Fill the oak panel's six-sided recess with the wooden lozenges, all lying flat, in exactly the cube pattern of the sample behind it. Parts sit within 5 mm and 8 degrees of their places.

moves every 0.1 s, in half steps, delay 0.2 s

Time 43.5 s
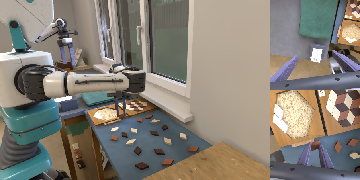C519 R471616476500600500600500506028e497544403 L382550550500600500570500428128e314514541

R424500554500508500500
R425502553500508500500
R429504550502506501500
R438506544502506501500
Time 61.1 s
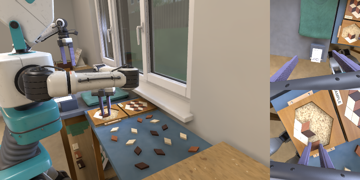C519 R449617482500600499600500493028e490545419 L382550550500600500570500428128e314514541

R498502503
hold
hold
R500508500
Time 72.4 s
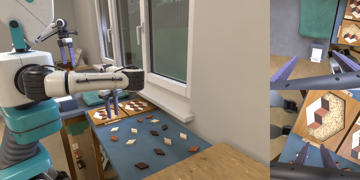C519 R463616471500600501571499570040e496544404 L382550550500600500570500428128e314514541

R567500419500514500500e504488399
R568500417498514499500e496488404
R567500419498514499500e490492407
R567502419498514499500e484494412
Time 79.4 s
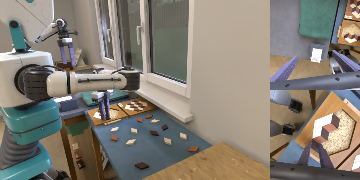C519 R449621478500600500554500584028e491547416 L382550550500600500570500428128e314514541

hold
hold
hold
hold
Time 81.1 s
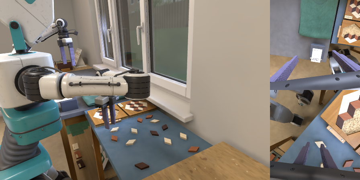C519 R462616445500600501549499587040e499542380 L382550550500600500570500428128e314514541

R512514465
R506508483
hold
hold
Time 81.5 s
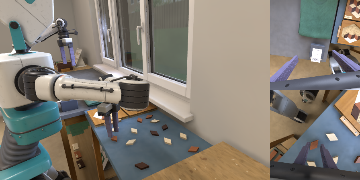C519 R466620433500600501546499589040e497543365 L382550550500600500570500428128e314514541

hold
R502512501
R502522501
R500522500
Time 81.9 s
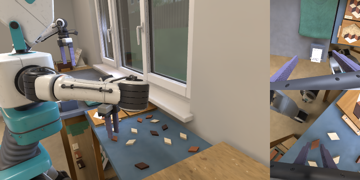C519 R467620433500600500546500589040e497543364 L382550550500600500570500428128e314514541

R500514500
R500508500
hold
hold
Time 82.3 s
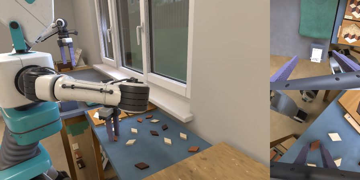C519 R467625433500600500546500589040e497545365 L382550550500600500570500428128e314514541

R499498502500500500460
hold
R500500500
hold
hold
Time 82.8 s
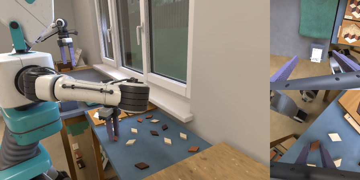C519 R467625433500600500546500589028e497545365 L382550550500600500570500428128e314514541

hold
R498482503500504500500
R495466511500510500500
R488460530500520500500e508482540
R478462550499528502500
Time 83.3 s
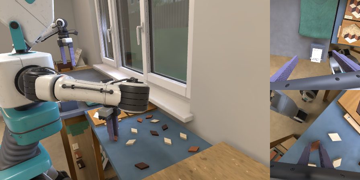C519 R467623433500600500547500588028e497545365 L382550550500600500570500428128e314514541

R470476571500532500500
R465494584500532500500
R463500587500532500500
R461500589500532500500
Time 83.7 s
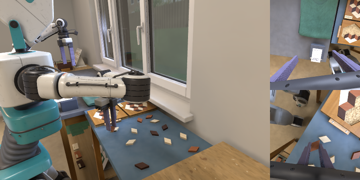C519 R462616444500600500564500577028e499542379 L382550550500600500570500428128e314514541

R461500589503532499500
R463500587503532499500
R463500587502532501500
R463500587502532501500e465502584
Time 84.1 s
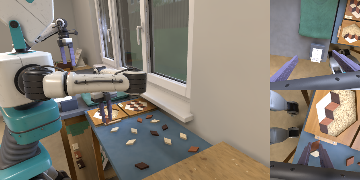C519 R454616464500600499581501559028e497545403 L382550550500600500570500428128e314514541

R463500590503532499500e458500582
R463500590503532499500e453502579
R464500588503532499500e448502576
R465500587503532499500
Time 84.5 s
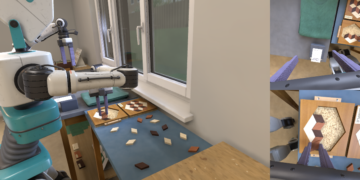C519 R445616483500600499593501537028e488545422 L382550550500600500570500428128e314513541

R467504581503532499500
R472508572503530499500
R480508556503526499500
R487508537503520499500
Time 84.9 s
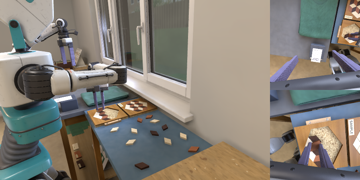C519 R437616502500600499599501512028e476546438 L382550550500600500570500428128e314513541

R495506520503512499500
R498504511500506500500
R500502504500502500500
hold
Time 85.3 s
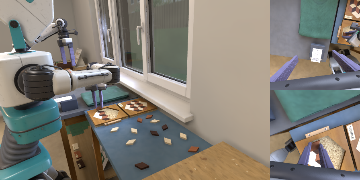C519 R433617511500600500600500497028e469547445 L382550550500600500570500428128e314513541

hold
R503508499
R503514502
R502514501
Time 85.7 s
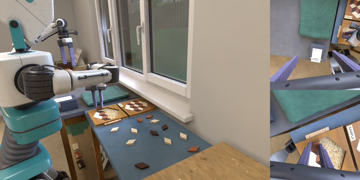C519 R433618511500600500600500496028e468547445 L382550550500600500570500428128e314513541

R500510500
R496506495
R495504492
R498506496
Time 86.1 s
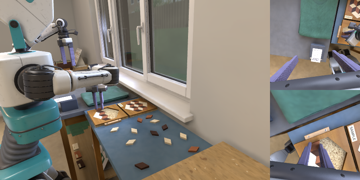C519 R433620512500600500600500496028e468548445 L382550550500600500570500428128e314513541

R502504501500500500512
hold
hold
R500500500
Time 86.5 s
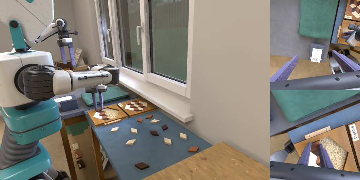C519 R433621511500600500600500496028e468549445 L382550550500600500570500428128e314513541

hold
hold
hold
hold
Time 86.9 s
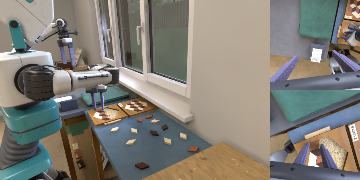C519 R433621511500600500600500496040e468549445 L382550550500600500570500428128e314513541

R502482497500502500500
R506468490
R516472470500506500500
R527484449500508500500
R539492430500508500500
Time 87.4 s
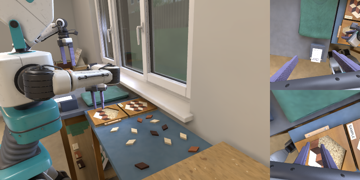C519 R434618510500600500600500495040e470547444 L382550550500600500570500428128e314513541

R546498418499508502500
R546500413497508501500
R547502412497510501500
R547502412497510501500
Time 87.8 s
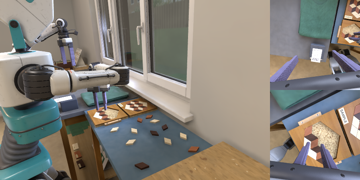C519 R442615495500600501599500489040e482546431 L382550550500600500570500428128e314513541

R547502412497508501500
R547504412498508499500
R549508413498508499500
R546514418497508501500
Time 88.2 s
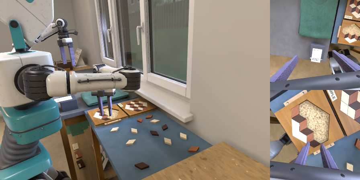C519 R452616476500600501598500482040e493546412 L382550550500600500570500428128e314514541

R539518425497508501500
R530518443497508501500
R520514463
R511508483500502500500
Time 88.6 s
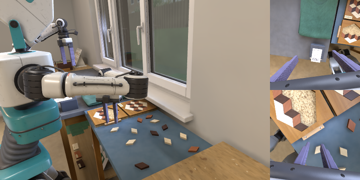C519 R462618458500600500597500476040e498547392 L382550550500600500570500428128e314514541

hold
R500500500
hold
R500502500
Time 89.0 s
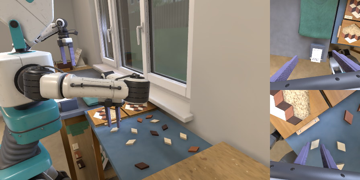C519 R465620453500600501596500474040e499547385 L382550550500600500570500428128e314513541

R500512500
R500522500
R500520500500502500500
R500514500
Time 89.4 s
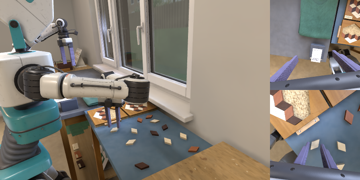C519 R465621453500600500596500473040e499548386 L382550550500600500570500428128e314513541

R500508500
hold
hold
R500500500500500500460
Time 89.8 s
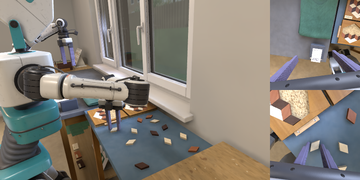C519 R465625453500600500596500473040e498549386 L382550550500600500570500428128e314513541

hold
hold
hold
hold
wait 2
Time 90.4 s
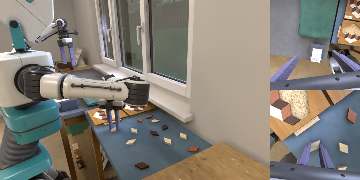C519 R465625453500600500596500473028e498549386 L382550550500600500570500428128e314513541

hold
R499482502500494500500
R496466507500488500500
R492460516500478500500
R489462529500468500500
R484476542498464499500e498482553
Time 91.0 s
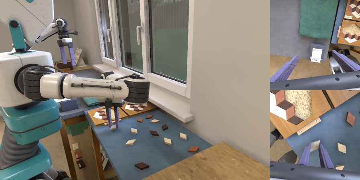C519 R464620454500600500598500479028e499548386 L382550550500600500570500428128e314513541

R481492549498464499500
R481500549500464500500
R481500549502464501500
R482500552502464501500
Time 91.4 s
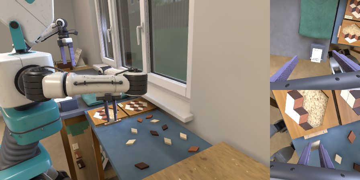C519 R461616463500600499600500507028e498545397 L382550550500600500570500428128e314514541

R482500552502464501500
R480500551503464499500
R481498549501464498500
R481500549500464500500
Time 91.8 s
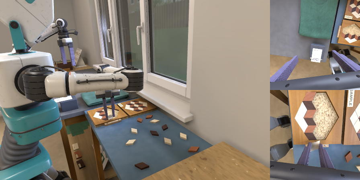C519 R457616475500600499594501534028e495545409 L382550550500600500570500428128e314514541

R480500551502464501500
R480500551503464499500
R481500549501464498500
R483504546500464500500
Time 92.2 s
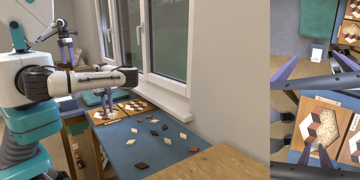C519 R452616486500600500581500559028e490545420 L382550550500600500570500428128e314514541

R485506540502464501500
R488508530502470501500
R492508521502478501500
R495506511500486500500
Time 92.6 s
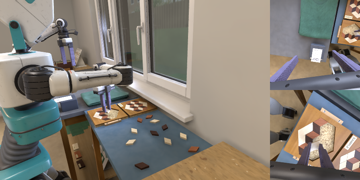C519 R448617496500600500561500579028e485545429 L382550550500600500570500428128e314514541

R499504506501492498500
hold
hold
hold
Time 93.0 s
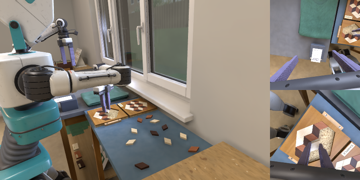C519 R448618498500600500553500585028e482545431 L382550550500600500570500428128e314514541

R498508499
R498514499
R501514498
R500510500
R495506497
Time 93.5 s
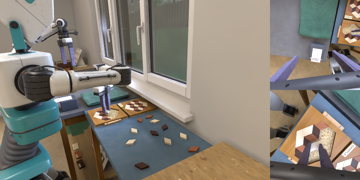C519 R447619498500600500554500584028e482546431 L382550550500600500570500428128e314514541

R491502495
R495504497
R502504501499500502512
R502504501
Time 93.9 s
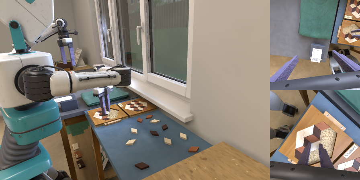C519 R447621497500600500554500584028e482547431 L382550550500600500570500428128e314514541

R500500500500500500500
R500500500
hold
hold
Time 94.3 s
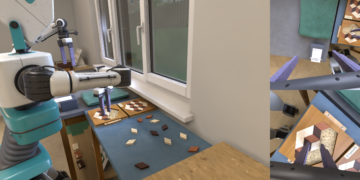C519 R447622497500600500554500584040e482547431 L382550550500600500570500428128e314514541

hold
R502482497500504500500
R508466491500510500500
R523470474500522500500
R538484458500532500500
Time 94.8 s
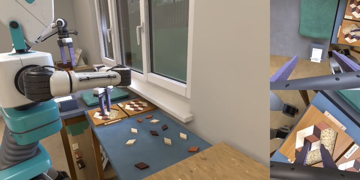C519 R447620497500600500555500584040e483547431 L382550550500600500570500428128e314514541

R553494441500534500500
R563498428500534500500
R566500423499536502500
R567500426497536501500
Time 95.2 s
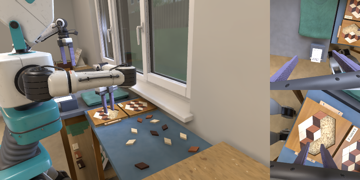C519 R455616488500600501571499570040e489544421 L382550550500600500570500428128e314514541

R567502426498536499500
R566502423498534499500
R566502423499534502500e515490408
R567506426499536502500
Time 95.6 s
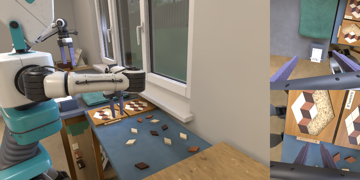C519 R470616471500600501588499548040e497544401 L382550550500600500570500428128e314514541

R562514430498536499500
R555518438498534499500
R541516453498526499500
R529514468498518499500
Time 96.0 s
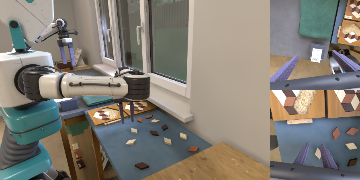C519 R484617455500600501597500522040e499543381 L382550550500600500570500428128e314514541

R514508485500510500500
R503502495500504500500
hold
hold
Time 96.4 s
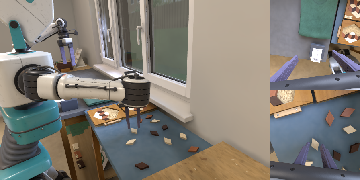C519 R491620447500600500600500507040e498544373 L382550550500600500570500428128e314514541

R500512500
R500524500500498500500
R500522500
R502514501
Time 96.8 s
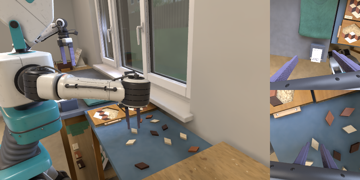C519 R491621447500600500600500507040e498544373 L382550550500600500570500428128e314514541

R500508500
hold
hold
R500500500500500500460
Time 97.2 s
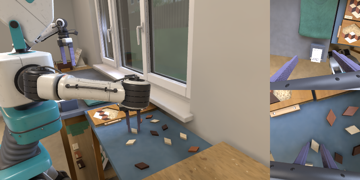C519 R491625447500600500600500508040e498546373 L382550550500600500570500428128e314514541

hold
hold
hold
hold
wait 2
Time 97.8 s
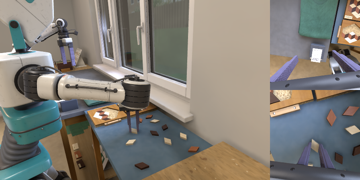C519 R491625447500600500600500508028e498546373 L382550550500600500570500428128e314514541

hold
R498482503
R493464507500502500500
R476458523500504500500
R461462540500504500500
R447478555497504501500e505494564
